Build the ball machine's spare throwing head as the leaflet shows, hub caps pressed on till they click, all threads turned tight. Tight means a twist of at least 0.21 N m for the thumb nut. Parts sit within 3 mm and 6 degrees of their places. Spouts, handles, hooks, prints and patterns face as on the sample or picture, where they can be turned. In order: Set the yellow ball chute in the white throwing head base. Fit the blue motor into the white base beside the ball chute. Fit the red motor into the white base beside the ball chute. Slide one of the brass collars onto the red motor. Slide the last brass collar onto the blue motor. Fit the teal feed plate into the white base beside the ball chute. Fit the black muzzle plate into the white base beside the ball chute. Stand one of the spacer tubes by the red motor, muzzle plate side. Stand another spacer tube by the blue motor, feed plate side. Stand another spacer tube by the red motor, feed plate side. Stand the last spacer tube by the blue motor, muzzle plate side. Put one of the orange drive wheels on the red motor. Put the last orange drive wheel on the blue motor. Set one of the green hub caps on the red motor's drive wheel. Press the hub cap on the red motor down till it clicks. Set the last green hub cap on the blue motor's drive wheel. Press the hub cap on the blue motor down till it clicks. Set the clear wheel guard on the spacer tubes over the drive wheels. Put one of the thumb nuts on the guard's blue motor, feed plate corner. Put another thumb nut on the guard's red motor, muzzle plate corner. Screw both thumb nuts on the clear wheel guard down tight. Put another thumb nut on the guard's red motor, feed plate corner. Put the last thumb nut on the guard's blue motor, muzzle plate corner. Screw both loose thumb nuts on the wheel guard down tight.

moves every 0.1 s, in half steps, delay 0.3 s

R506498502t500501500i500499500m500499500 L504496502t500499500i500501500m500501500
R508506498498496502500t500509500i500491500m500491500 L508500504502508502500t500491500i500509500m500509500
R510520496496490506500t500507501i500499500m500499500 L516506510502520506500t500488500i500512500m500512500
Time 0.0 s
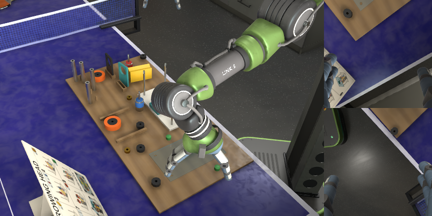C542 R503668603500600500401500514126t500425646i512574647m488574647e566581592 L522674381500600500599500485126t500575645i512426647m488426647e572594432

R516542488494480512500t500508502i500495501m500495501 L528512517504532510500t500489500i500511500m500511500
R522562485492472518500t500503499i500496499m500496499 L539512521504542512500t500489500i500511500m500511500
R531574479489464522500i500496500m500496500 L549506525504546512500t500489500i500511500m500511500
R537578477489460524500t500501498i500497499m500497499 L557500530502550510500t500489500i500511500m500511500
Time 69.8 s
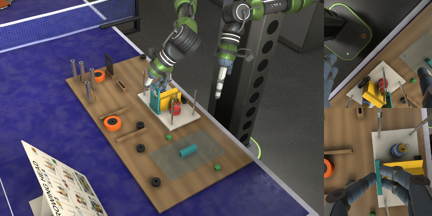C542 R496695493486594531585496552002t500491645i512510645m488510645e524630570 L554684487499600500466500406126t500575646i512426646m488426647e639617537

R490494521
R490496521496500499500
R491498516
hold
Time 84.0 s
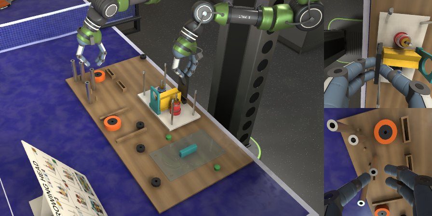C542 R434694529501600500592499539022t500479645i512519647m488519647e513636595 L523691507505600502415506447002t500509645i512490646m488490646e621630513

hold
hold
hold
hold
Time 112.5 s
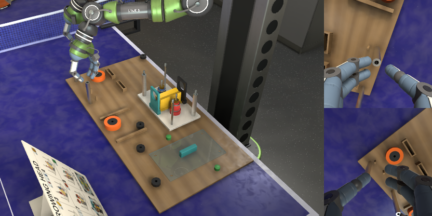C542 R421684551500600500600500499023t500479645i512519647m488519646e511636597 L432694506500600500428500431023t500520645i512481647m488481647e530620516

L503536500
L503550500
L503550500t500496500i500504500m500504500
L503538500i500505500m500505500
L503522500t500496500i500505500m500505500
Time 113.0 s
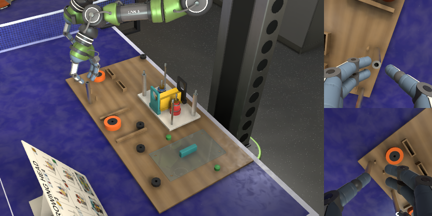C542 R421684551500600500600500499023t500479645i512519647m488519646e511636597 L432697506500600500428500431023t500520645i512481647m488481647e529619516

L503510500t500496500i500505500m500505500
Lt500496500i500505500m500505500
Lt500496500i500505500m500505500
Lt500501500i500501500m500502500
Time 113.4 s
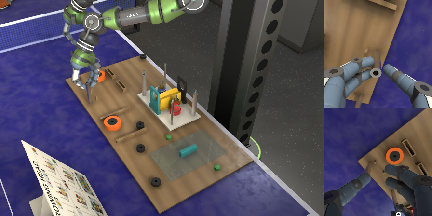C542 R421684551500600500600500499023t500479645i512519647m488519646e511636597 L432703506500600500428500431014t500516645i512486647m488486647e526617516

Lt500494498i500504498m500504498
Lt500487494i500509496m500509496
Lt500482491i500512494m500512494
Lt500484493i500512495
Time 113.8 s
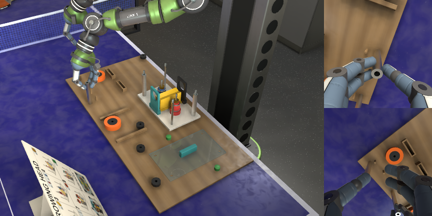C542 R421684551500600500600500499023t500479645i512519647m488519646e511636597 L432703506500600500428500431010t500515646i512488647m488489647e526617516

R501500498 L503494500i500513495m500512495
R497504495500498500500 L503482500t500486494
R491512489 L504466498
R478524479500494500500 L515438495
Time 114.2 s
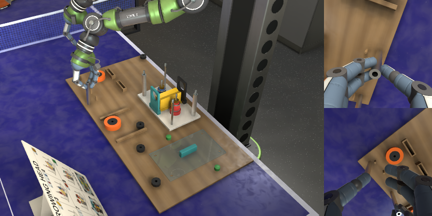C542 R421684551500600500600500499023t500479645i512519647m488519646e511636597 L432703506500600500428500431005t500511644i512489646m488490646e526617516

R468534470500492500500 L532416487
R462538465500490500500 L563410475
R463538466500492500500 L594420464501500498500
R474530472499494502500 L618434453
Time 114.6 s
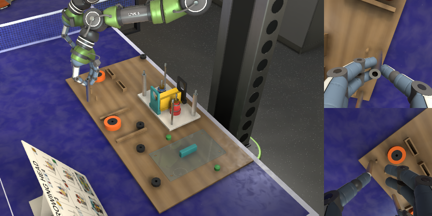C542 R418687549500600500600500501023t500479645i512519647m488519646e509635596 L433698506500600500428500431005t500511644i512490646m488490646e528619516

R481522479499496502500 L628444448503500497500
L632450447
L633452445501500496500
L632454447
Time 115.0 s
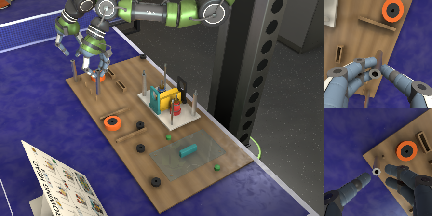C542 R413693544500600500600500505023t500479645i512519647m488519646e503633592 L446686500500600500428500431005t500511644i512490646m488490646e543628514

L632454447501500496500
L632454447503500497500
L633454448503500497500
L633454448503500497500
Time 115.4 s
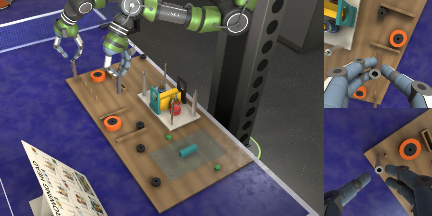C542 R412694543500600500600500506023t500479645i512519647m488519646e502633591 L466678492501600501428502431005t500511644i512490646m488490646e561635512

L633454448
L631454448501500496500
L626458450
L610476457
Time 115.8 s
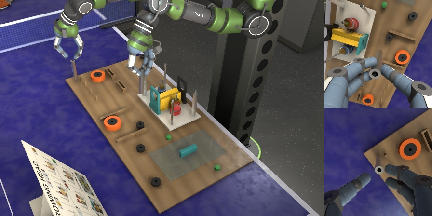C542 R412694543500600500600500506023t500479645i512519647m488519646e502633591 L487671484502600503428504431005t500511644i512490646m488490646e578637512

L591498464
L559518477501500498500
L533526489
L514522496t500487495i500514494
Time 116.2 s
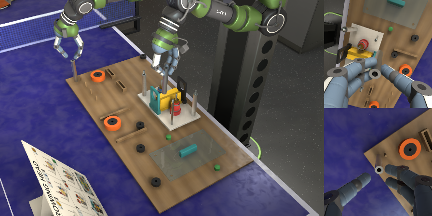C542 R412694543500600500600500506023t500479645i512519647m488519646e502633591 L506665476504600503428505431005t500511644i512490646m488490646e591637516

hold
hold
L502500501
hold
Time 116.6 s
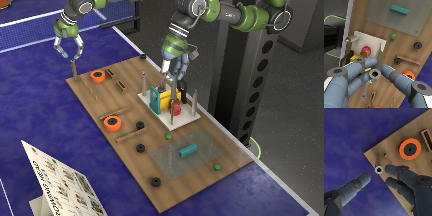C542 R412694543500600500600500506023t500479645i512519647m488519646e502633591 L511669474504600504428506431005t500512644i512490646m488490646e596637519

hold
hold
hold
R500500503 L500500503
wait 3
L502498501
hold
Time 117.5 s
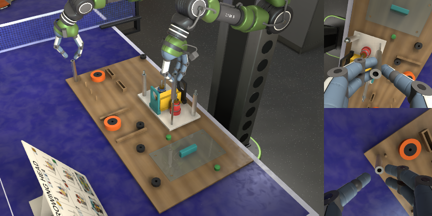C542 R412694543500600500600500506023t500479645i512519647m488519646e502633591 L511669474504600504428506431005t500512645i512490646m488490646e597637519

hold
R502518501 L500500500498500499500
R502536501 L500502500
R502550501 L500504500
R502550501t500503500i500496500m500497500 L500506500
R502536501t500504500i500495500m500496500 L502508501
R502522501t500504500i500495500 L502510501
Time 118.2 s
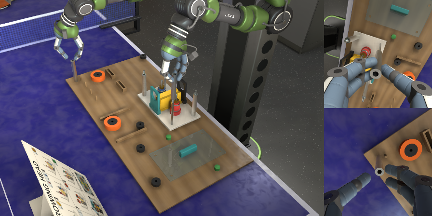C542 R411696543500600500600500506023t500479645i512519647m488519646e501633591 L511670474505600504428506431005t500512645i512490646m488490646e596637519

Rt500504501i500495500m500496501 L505512504499500502500
Rt500504501i500495500m500496501 L508514506
Rt500505500i500495500m500496500 L508518506497500503500
Rt500506500i500495500m500494500 L506518505
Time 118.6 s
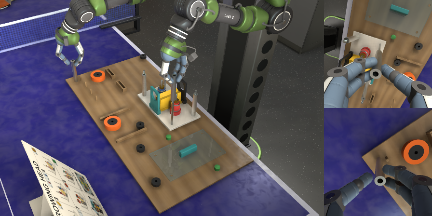C542 R411703543500600500600500506016t500483645i512515647m488516646e501632591 L511671474505600503428506431005t500512645i512490646m488490646e596637519

Rt500502499i500499499m500498499 L502518501500500500500
Rt500508496i500495497m500494497 L497514497501500498500
Rt500514493i500490495m500489495
Rt500517491i500487494m500486494 L497504497
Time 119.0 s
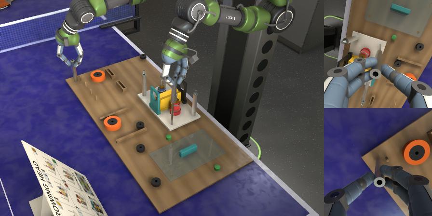C542 R411703543500600500600500506009t500486646i512511647m488513647e501632591 L511673474504600502428505431005t500512645i512490646m488490646e599636520

hold
Rt500515493
Rt500514494m500485494
hold
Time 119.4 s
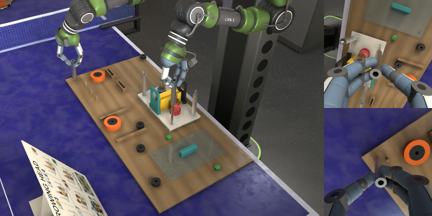C542 R411703543500600500600500506006t500489645i512510646m488512647e500632591 L511676474505600503428505431005t500512645i512490646m488490646e598637520

L502502501
L502520501
L503542500
L503568500
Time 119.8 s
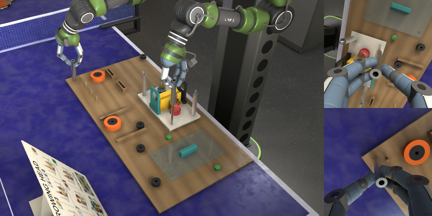C542 R411703543500600500600500506005t500489644i512510646m488512647e501632591 L511676474505600503428505431005t500512645i512490646m488490646e598637520

L503582500
L502590501
L502590501
L502576501
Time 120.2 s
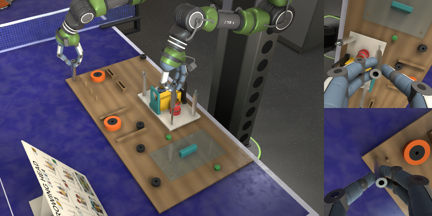C542 R411703543500600500600500506005t500489644i512510646m488512647e501632591 L511681474505600503428506431005t500512645i512490646m488490646e599636520

L502558501
L502538501
L502524501
L502514501
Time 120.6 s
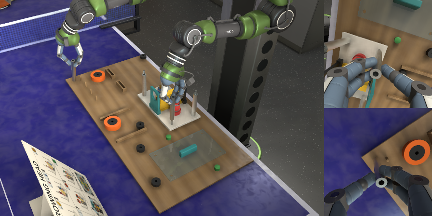C542 R411703543500600500600500506005t500489644i512510646m488512647e501632591 L511695474505600503428506431005t500512645i512490646m488490646e599636520

L502508501
L502504501
hold
hold
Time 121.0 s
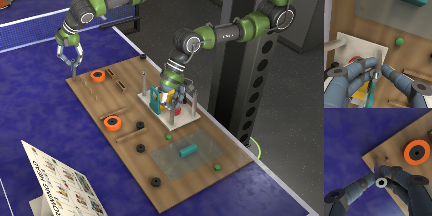C542 R411703543500600500600500506005t500489644i512510646m488512647e501632591 L511700474505600503428505431005t500512645i512490646m488490646e599636520

R503484500 Lt500490495i500510495m500509496
R503468500 L502498501t500497499i500504499m500503499
R514438499 Lt500501500i500499500m500499500
R532418496 Lt500502500i500498500m500498500
R565414492500500497500 Lt500503500i500497500m500497500
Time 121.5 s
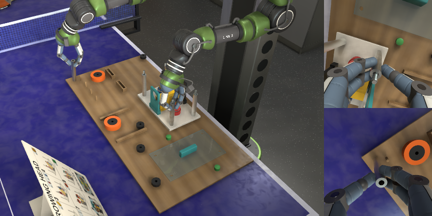C542 R411703543500600500600500506005t500489644i512510646m488512647e501632591 L511701474505600503428505431005t500512645i512490646m488490646e599636520

R597424488t500513494m500485493 Lt500504500i500496500m500496500
R619438486500498494500 Lt500505500i500494500m500493500
R632450483 L503496500t500503500i500494499
R636456482500500494500 L503482500i500497500m500497500
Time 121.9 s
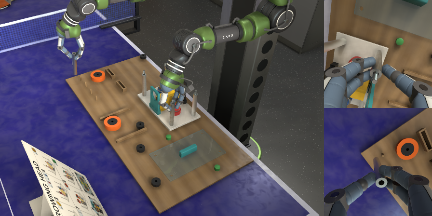C542 R415692542500600500600500506005t500489644i512510646m488512647e504634592 L511701474505600503428505431010t500515645i512487647m488488646e599636520

R637458480500500494500 L500464500t500505500i500495500m500495500
R637458480500500494500 L492432501t500513500i500488500m500488500
R638458483501500493500 L476412503t500520500i500480500m500480500
R638460483 L439434504499498502500t500520500i500480500m500480500
